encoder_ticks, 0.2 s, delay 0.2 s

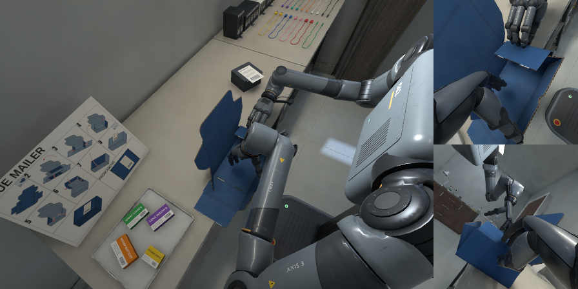R joints 0 33 -10 101 115 -77 -84, 422 -100 875, -1 73 -69, -2 69 73, 29, tips 17 24 123, 26 70 125, 6 69 124, -15 70 121. L joints 29 51 -60 136 36 -89 56, 372 75 891, -33 16 -93, -85 37 37, 96, tips 17 13 122, 29 -106 124, 6 -107 125, -18 -107 121. Torso joints 695. Base. Camera 271 418 1565, 31 -45 -84, -85 -52 -4
2053,2418,1936,3195,3351,1168,1088,29,17,24,123,26,70,125,6,69,124,-15,70,121,2374,2623,1364,3598,2457,1038,2681,96,17,13,122,29,-106,124,6,-107,125,-18,-107,121,695,0,0,2048

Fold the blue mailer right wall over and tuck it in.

2056,2419,1929,3186,3339,1170,1090,14,17,24,123,25,70,125,6,53,119,-14,69,121,2365,2546,1340,3578,2422,954,2832,96,17,13,122,29,-106,124,6,-107,125,-18,-107,121,695,0,0,2048
